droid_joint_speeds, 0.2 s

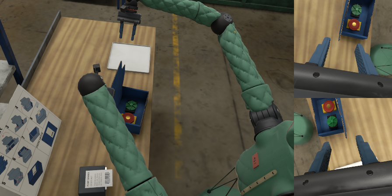R joints -41 119 54 73 138 -94 -69, 786 -581 1214, 8 51 -86, 99 -16 -1, 50. L joints 110 12 -84 67 124 -82 -39, 851 -175 1215, -8 -51 -86, -99 16 0, 50. Torso joints 514. Base. Camera 739 487 2019, -6 -64 -76, -100 -2 10

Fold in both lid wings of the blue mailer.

[0.02, 0.02, -0.02, -0.02, 0.02, -0.01, 0.00, 0.55, 0.01, 0.00, -0.01, -0.02, 0.02, -0.01, -0.02, 0.55, -0.034, 0.000, -0.002, 0.00]
